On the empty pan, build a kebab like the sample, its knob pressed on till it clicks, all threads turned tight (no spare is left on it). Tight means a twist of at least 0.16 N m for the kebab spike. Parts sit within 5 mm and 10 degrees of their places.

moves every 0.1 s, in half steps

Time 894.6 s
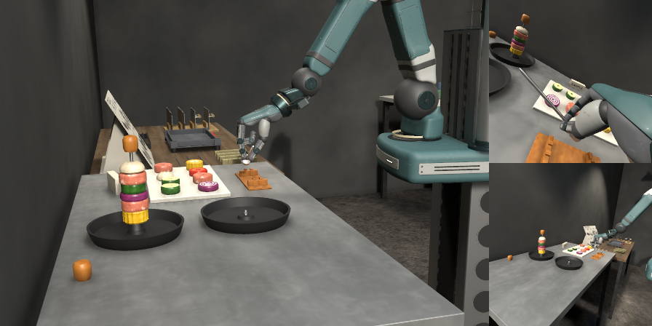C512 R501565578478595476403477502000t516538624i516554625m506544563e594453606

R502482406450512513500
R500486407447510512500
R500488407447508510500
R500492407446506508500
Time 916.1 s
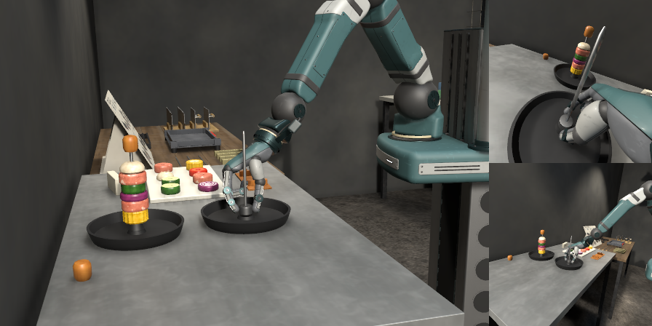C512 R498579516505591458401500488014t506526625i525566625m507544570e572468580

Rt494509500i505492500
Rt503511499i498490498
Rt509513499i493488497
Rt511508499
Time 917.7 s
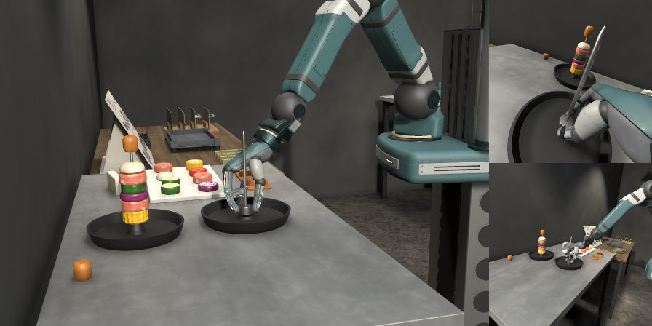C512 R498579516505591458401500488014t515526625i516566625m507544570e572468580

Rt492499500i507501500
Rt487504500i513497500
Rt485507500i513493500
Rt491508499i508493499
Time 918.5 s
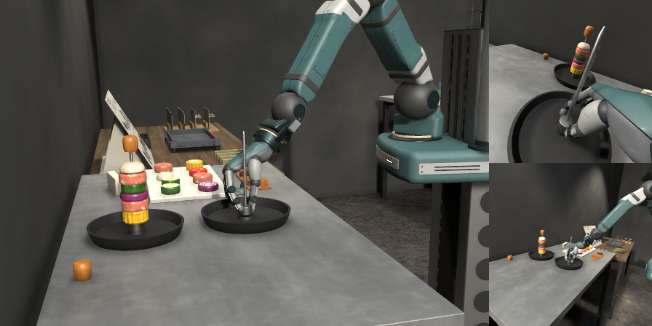C512 R498579516505591458401500488002t501534625i529558625m507544570e572468580

Rt511507499i495492497
Rt511507499i494492497
Rt512508498i494492496
Rt512508498i494492496
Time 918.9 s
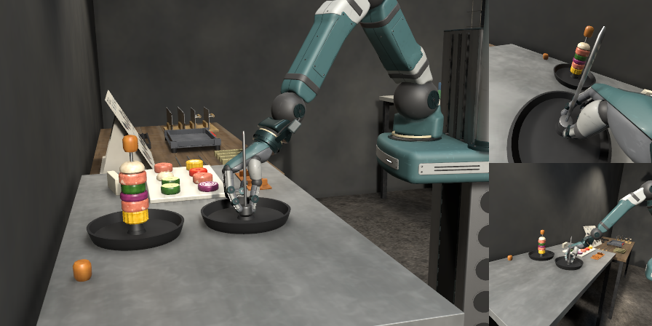C512 R498579516505591458401500488006t504532625i525560626m507544570e572468580

Rt513509497i494491496
Ri494490496
Rt511511497
hold
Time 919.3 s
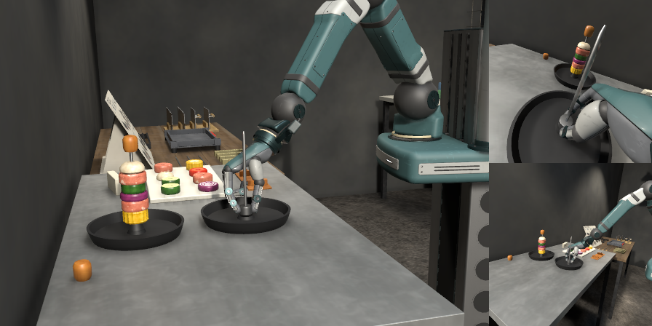C512 R498579516505591458401500488010t511529625i517562625m507544570e572468580

Rt504498500i498503500
Rt503495500i499506500
Rt501496500
Rt495498500i505503500
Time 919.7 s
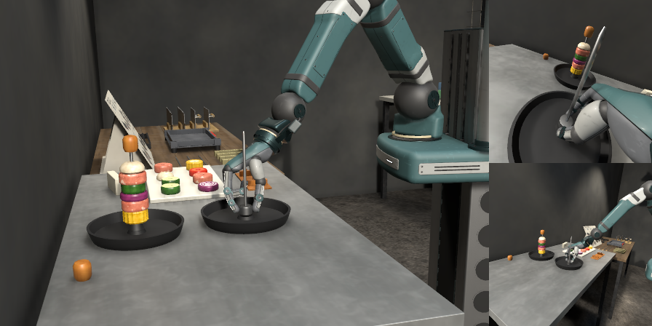C512 R498579516505591458401500488016t515525625i516567625m507544570e572468580

Rt489502500i511498500
Rt485506500i514494500
Rt489508500i511492500
Rt496509499i504492499
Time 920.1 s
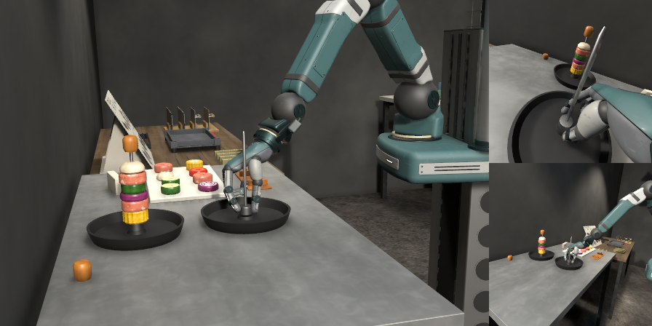C512 R498579516505591458401500488010t500528625i530563625m507544570e572468580

Rt505511499i497490498
Rt509512499i493488497
Rt511508500i494491498
hold
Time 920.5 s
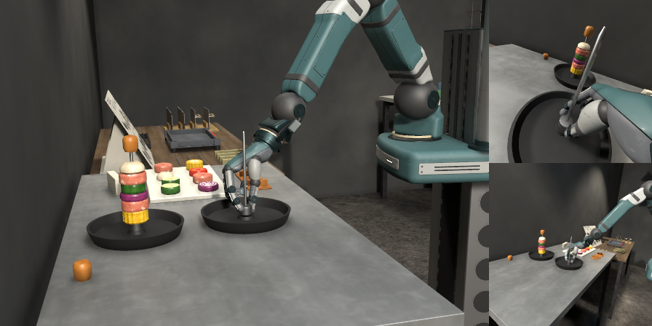C512 R498579516505591458401500488003t501534625i528558626m507544570e572468580

Rt511507499i494492497
Rt511508498i494492496
Rt512508498i493492496
Rt513509497i494491496
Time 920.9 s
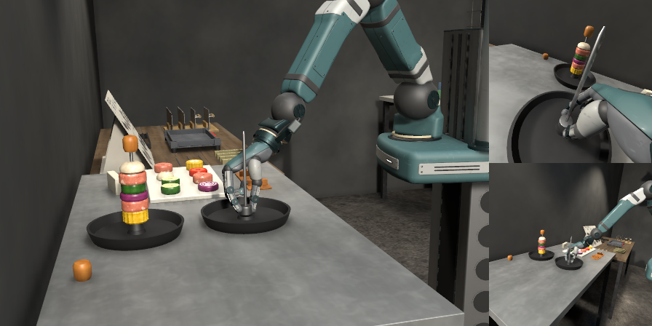C512 R498579516505591458401500488006t505531625i524561626m507544570e572468580

Ri494490496
Rt511511497i495490496
Rt510512497
Rt505499500i497502500
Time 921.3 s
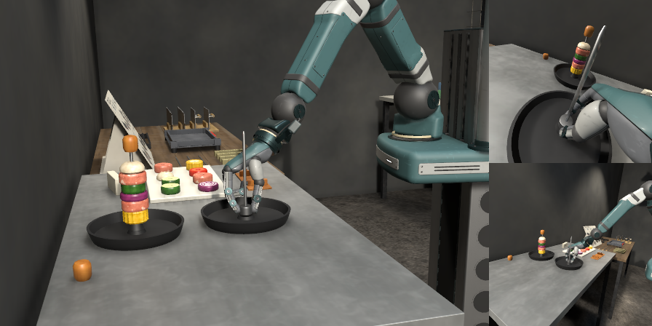C512 R498579516505591458401500488010t512529625i516562625m507544570e572468580

Rt504496499i499504500
Rt502495499i499505500
Rt498497500i503504500
Rt491500500i509501500
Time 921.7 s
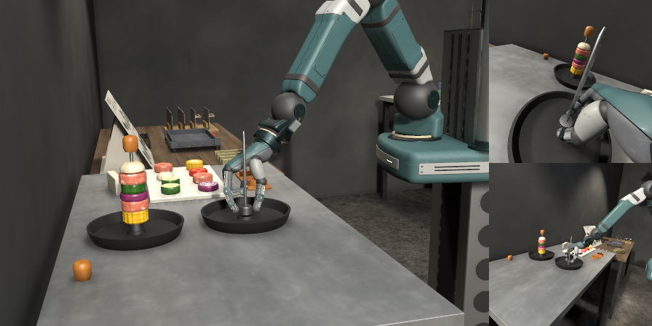C512 R498579516505591458401500488017t515524625i516567625m507544570e572468580

Rt486505500i514496500
Rt486508500i513493500
Rt493508500i507492500
Rt501510500i499490499
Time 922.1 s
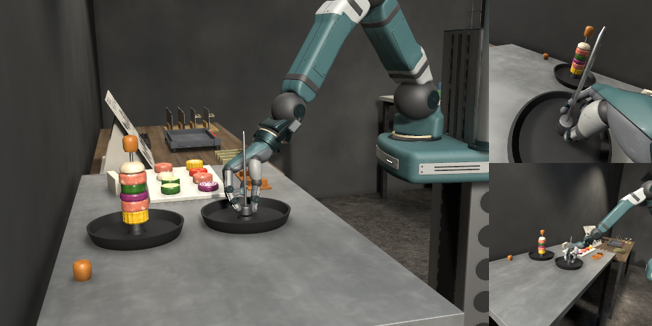C512 R498579516505591458401500488008t499530625i531562625m507544570e572468580

Rt508512499i494488497
Rt509512499i493489497
Rt511507499i495492497
R500500500i495492497
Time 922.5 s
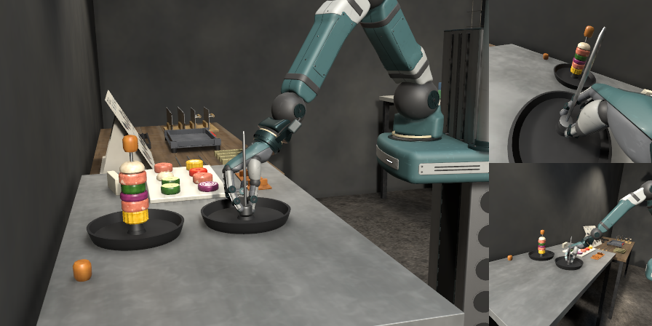C512 R498579516505591458401500488003t501534625i528559626m507544570e572468580

Rt512507498i495492496
Rt512508498i494492496
Rt512509497i493492496
Rt512510497i493491496
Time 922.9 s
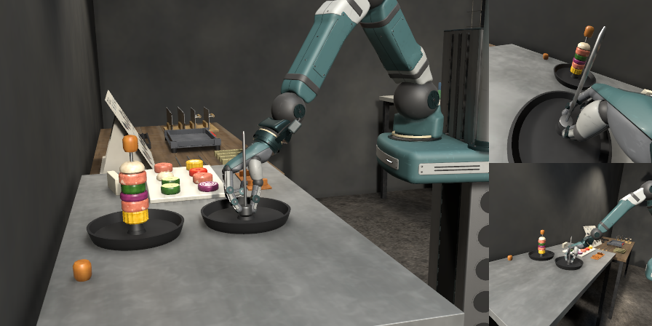C512 R498579516505591458401500488007t506530625i523561625m507544570e572468580

Rt511511497i494490497
Rt510512497
Rt509512497i499490497
Rt503498500i498503500
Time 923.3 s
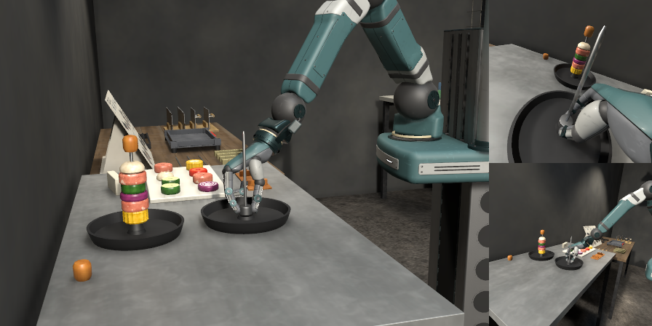C512 R498579516505591458401500488010t513529625i516562625m507544570e572468580

Rt503495500i499506500
Rt500496500i501505500
Rt494498500i506502500
Rt488502500i512498500
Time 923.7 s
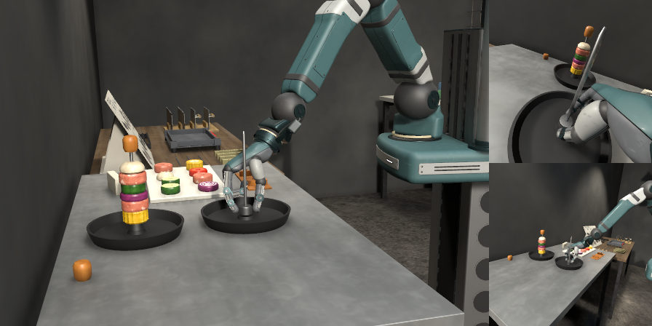C512 R498579516505591458401500488016t513524625i517567625m507544570e572468580

Rt485506500i513494500
Rt490508500i510493500
Rt498510499i502491499
Rt506512499i496489498
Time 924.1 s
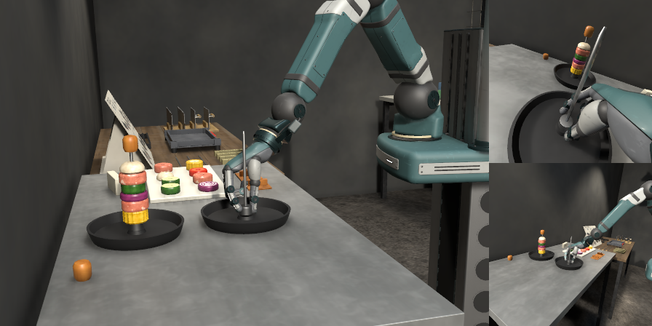C512 R498579516505591458401500488006t499531625i531560625m507544570e572468580

Rt509512498i493488496
Rt511508499i495491497
Ri495492497
R500500500t511507499i494492497
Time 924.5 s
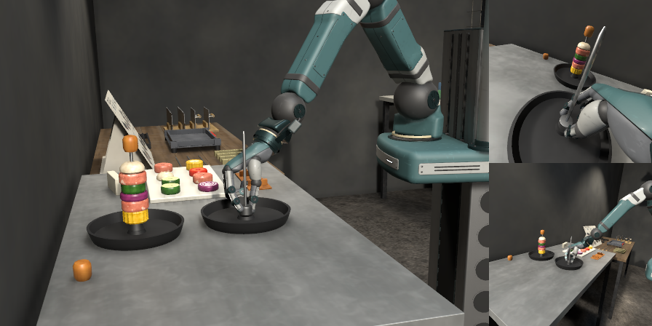C512 R498579516505591458401500488003t502533625i528559625m507544570e572468580

Rt512507498
Rt512508498i493492496
Rt513509498i494491496
Rt512510497i494491496
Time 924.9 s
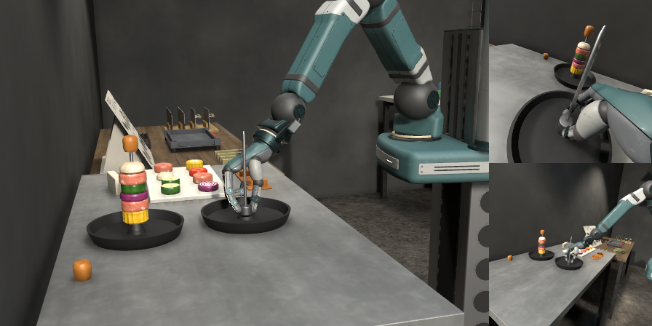C512 R498579516505591458401500488008t507530625i521562626m507544570e572468580

Rt511511497i496490496
Rt510512497
Rt505499500i498502500
Rt503496500i499505501
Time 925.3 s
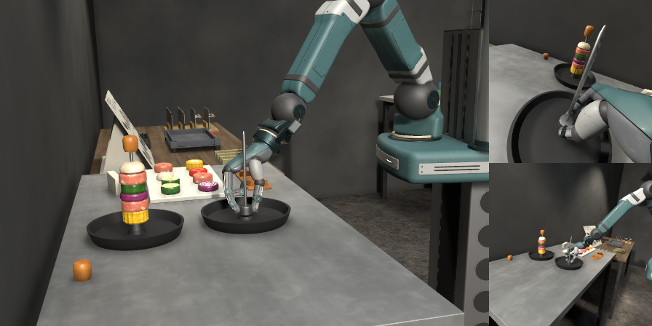C512 R498579516505591458401500488010t513528625i516563625m507544570e572468580

Rt502495499i500505500
Rt497497500i504503500
Rt490501500i510500500
Rt485505500i513495500
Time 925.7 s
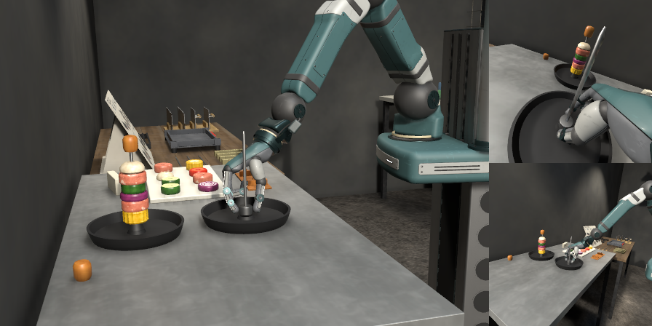C512 R498579516505591458401500488017t511524625i520567625m507544570e572468580

Rt486508500i512493500
Rt494509500i505492499
Rt503511499i498490498
Rt510513499i494488497
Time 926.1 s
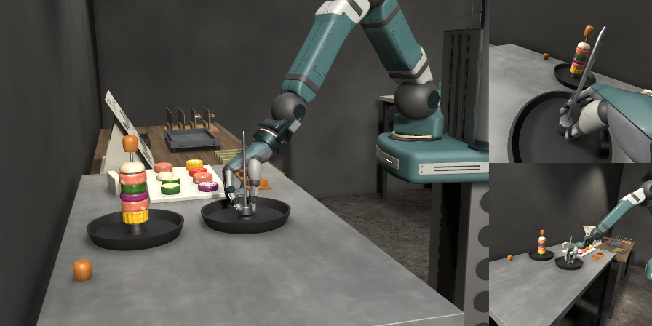C512 R498579516505591458401500488003t500533625i530559625m507544570e572468580

Rt511508500i494491498
Rt511507500
Rt511507499i494492497
Rt511508498i494492496
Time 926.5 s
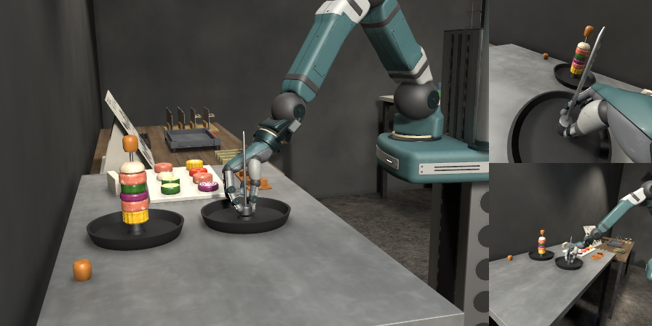C512 R498579516505591458401500488004t503533625i527559626m507544570e572468580

Rt512508498i494492496
Rt512509497i494491496
Rt512510497i494491496
Rt512511497
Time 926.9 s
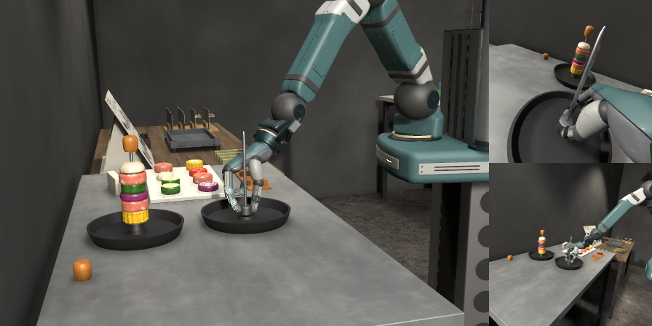C512 R498579516505591458401500488009t508530625i520562625m507544570e572468580

Ri497490497
Rt505500500i497501500
Rt503497499i498504500
Rt502495499i499505500
